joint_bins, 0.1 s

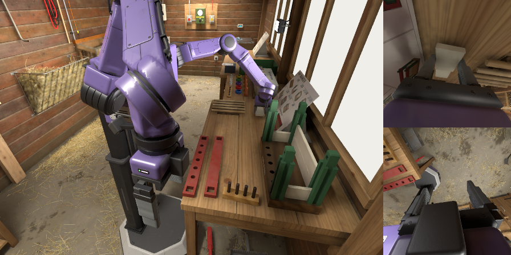R joints 158 -13 -48 115 48 -73 -39, 367 -459 328, 0 0 -100, 0 -100 0, 94. L joints 107 42 16 69 86 60 -76, 519 564 32, -7 46 -88, -99 -14 0, 55. Torso joints 836. Base. Camera 505 -679 638, -30 80 -53, 94 34 -2

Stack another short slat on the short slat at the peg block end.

128 128 128 128 128 128 128 255 136 129 126 132 127 132 125 122 128 128 128 128
